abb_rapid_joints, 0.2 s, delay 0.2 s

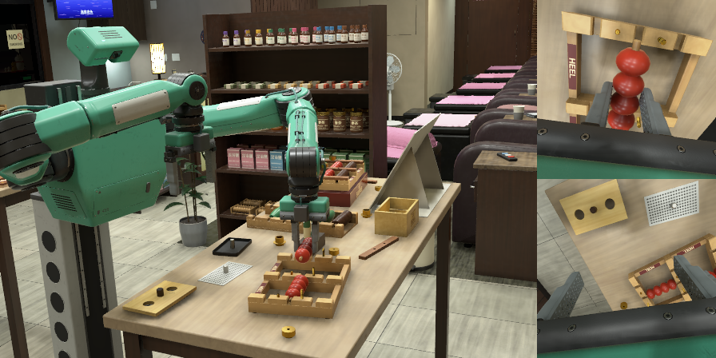R joints 109 35 -86 111 -70 98 -102, 490 -111 271, 0 0 -100, 0 100 0, 110. L joints 101 22 -108 83 102 -77 -12, 656 84 85, 0 0 -100, 94 34 0, 33. Torso joints 570. Base. Camera 1425 -1107 608, -57 78 -24, 81 58 -5
T_ROB_R: MoveAbsJ [109.3,35.0,-86.2,111.1,-69.9,98.0,-101.9], vmax, fine, tool0;
T_ROB_R: g_MoveTo 110.0;
T_ROB_L: MoveAbsJ [100.7,21.9,-108.5,82.8,101.9,-77.0,-12.5], vmax, fine, tool0;
T_ROB_L: g_MoveTo 33.4;
Set_torso [570.2];
Set_base [0.0,0.0,0.0];

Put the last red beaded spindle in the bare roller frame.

T_ROB_L: MoveAbsJ [99.8,21.0,-108.7,81.3,101.0,-76.6,-12.6], vmax, fine, tool0;
T_ROB_L: g_MoveTo 1.2;
